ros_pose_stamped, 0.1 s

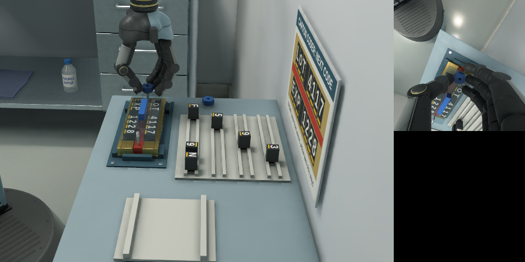R 555 282 75, 0 0 -100, 45 89 0, 24, tips 0 -24 176, 30 18 177, 0 24 178, -30 18 177. Base. Camera 1296 -446 572, -54 66 -52, 77 64 2
pose: {position: {x: 0.5552, y: 0.2817, z: 0.0748}, orientation: {x: 0.231, y: 0.973, z: -0.001, w: 0.002}}
gripper: {position: 0.0240}
thumb: {thumb_x: 0.0000, thumb_y: -0.0237, thumb_z: 0.1758}
index: {index_x: 0.0303, index_y: 0.0181, index_z: 0.1771}
middle: {middle_x: 0.0000, middle_y: 0.0236, middle_z: 0.1785}
ring: {ring_x: -0.0303, ring_y: 0.0176, ring_z: 0.1773}
base: {forward: 0.0000, left: 0.0000, turn_left: 0.000}

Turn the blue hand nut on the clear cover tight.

pose: {position: {x: 0.5543, y: 0.2816, z: 0.0746}, orientation: {x: 0.405, y: 0.914, z: -0.002, w: 0.002}}
gripper: {position: 0.0085}
thumb: {thumb_x: 0.0000, thumb_y: -0.0187, thumb_z: 0.1743}
index: {index_x: 0.0303, index_y: 0.0181, index_z: 0.1769}
middle: {middle_x: 0.0000, middle_y: 0.0188, middle_z: 0.1766}
ring: {ring_x: -0.0303, ring_y: 0.0174, ring_z: 0.1771}
base: {forward: 0.0001, left: 0.0000, turn_left: 0.000}
